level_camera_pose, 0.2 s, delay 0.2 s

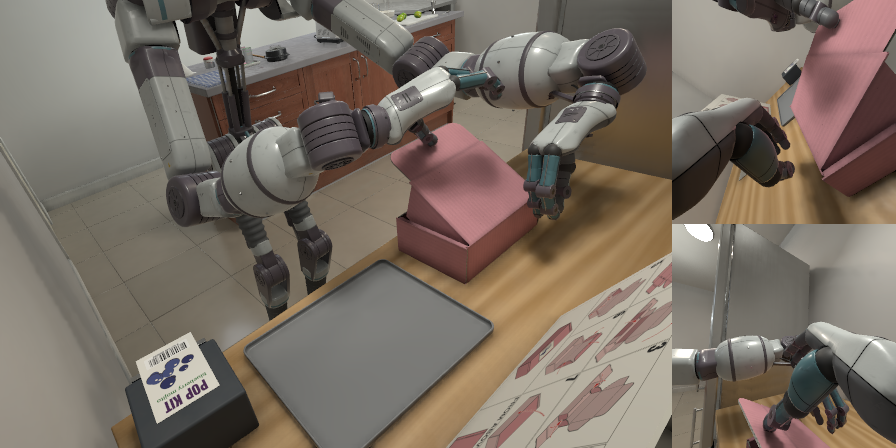R 178 250 700, 63 55 55, 72 -68 -15, 108, tips 21 -6 154, 30 122 155, 5 122 155. L 311 392 597, -8 95 -29, 77 24 59, 23, tips 21 -36 153, 29 -79 154, 6 -79 155. Base. Camera 1363, -7 54 84, 99 14 0
R545562425563555555572432485108t500500500i500500500m500500500 L578598399492595471577524559023t500500500i500500500m500500500 B500500500

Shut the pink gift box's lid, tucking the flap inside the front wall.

R545563425563555555572432485109 L572601395491595472577524559023t500501500
